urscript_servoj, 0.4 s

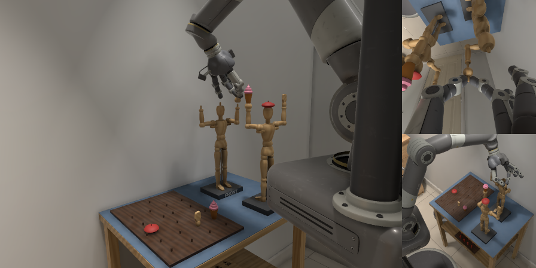R joints -14 25 -6 84 -60 88 -7, 664 -55 412, 10 -57 -82, 100 5 9, 1, tips 0 -15 175, 30 94 176, 0 10 178, -30 96 176. Torso joints 791. Camera -278 472 454, 91 -36 -19, -37 -93 -3
servoj([-0.2460, 0.4445, -0.0977, 1.4607, -1.0454, 1.5277, -0.1233])
rq_move(253)
set_thumb([0.000, -0.015, 0.175])
set_index([0.030, 0.094, 0.176])
set_middle([0.000, 0.010, 0.178])
set_ring([-0.030, 0.096, 0.176])
set_torso([0.791])

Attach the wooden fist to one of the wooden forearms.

servoj([-0.2440, 0.4497, -0.0951, 1.4717, -1.0383, 1.5093, -0.1068])
rq_move(255)
set_thumb([0.000, -0.007, 0.172])
set_middle([0.000, -0.005, 0.172])
